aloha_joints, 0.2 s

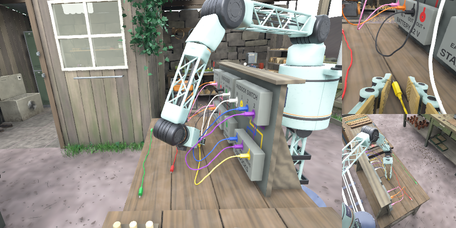R joints -33 81 72 -25 84 -12, 646 228 42, -41 -76 -50, -88 47 0, 33. Torso joints 331. Camera 756 1141 494, 2 -95 -32, -100 -1 -4
[-0.572, 1.420, 1.263, -0.437, 1.459, -0.218, 0.18, 0.331]

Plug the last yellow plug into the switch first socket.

[-0.569, 1.433, 1.266, -0.440, 1.444, -0.212, 0.18, 0.331]
